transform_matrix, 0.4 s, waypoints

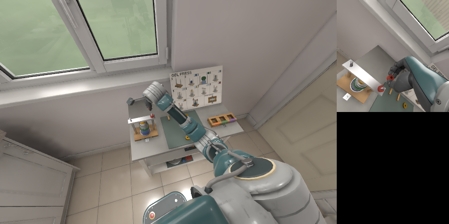R 573 -136 223, 2 -1 -100, 100 -5 2, 11, tips 17 33 124, 24 60 125, 6 58 125, -10 43 56, -22 42 51. Base. Head -26 51. Camera 122 -37 736, 56 -27 -78, -44 -90 0
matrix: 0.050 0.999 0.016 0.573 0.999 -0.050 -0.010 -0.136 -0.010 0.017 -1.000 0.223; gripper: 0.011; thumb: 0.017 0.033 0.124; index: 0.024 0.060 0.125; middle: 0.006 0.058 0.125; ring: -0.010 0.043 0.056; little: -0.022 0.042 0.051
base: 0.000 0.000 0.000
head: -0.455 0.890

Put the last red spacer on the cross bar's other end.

matrix: 0.157 0.987 0.014 0.568 0.987 -0.157 -0.028 -0.046 -0.025 0.018 -1.000 0.238; gripper: 0.000; thumb: 0.016 0.048 0.120; index: 0.023 0.053 0.123; middle: 0.006 0.050 0.122; ring: -0.010 0.044 0.056
head: -0.454 0.890
